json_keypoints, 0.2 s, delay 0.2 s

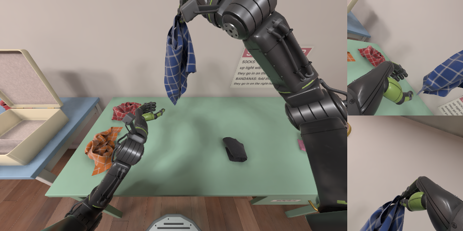R 580 -26 724, 78 36 -51, 46 21 86, 0, tips 14 38 125, 22 51 126, 2 51 126, -12 47 122, -27 49 110. L 504 70 420, 72 -69 -9, -69 -73 2, 42, tips 15 -18 124, 21 -75 126, 4 -76 125, -12 -76 122, -28 -79 109. Base. Head 0 42. Camera 106 0 735, 74 0 -67, 0 -100 0
{"right": {"points": [485.5, -68.8, 784.5, 575.0, -27.8, 715.2, 584.2, -23.6, 732.5], "thumb": [14.4, 38.3, 125.4], "index": [21.5, 50.6, 125.7], "middle": [1.8, 50.8, 125.7], "ring": [-12.1, 46.8, 121.9], "little": [-27.1, 48.7, 109.7]}, "left": {"points": [417.6, 152.5, 430.1, 483.0, 47.7, 420.1, 525.7, 92.9, 419.1], "thumb": [15.1, -18.2, 124.3], "index": [21.2, -75.1, 125.5], "middle": [4.1, -75.6, 125.4], "ring": [-12.4, -76.4, 121.7], "little": [-28.0, -78.8, 109.4]}, "base": [0.0, 0.0, 0.000], "head": [0.000, 0.733]}

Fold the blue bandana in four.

{"right": {"points": [485.6, -66.6, 788.5, 575.3, -26.4, 719.0, 584.7, -22.2, 736.6], "thumb": [19.9, 75.4, 105.9], "index": [18.6, 29.6, 115.9], "middle": [4.5, 40.5, 120.3], "little": [-27.0, 48.7, 109.7]}, "left": {"points": [417.8, 136.4, 427.2, 487.7, 34.0, 424.6, 528.3, 80.8, 419.6], "thumb": [15.0, -18.4, 124.3], "index": [21.2, -75.0, 125.5], "ring": [-12.5, -76.3, 121.7], "little": [-27.0, -77.8, 109.4]}, "base": [0.0, -0.1, 0.000], "head": [0.003, 0.733]}
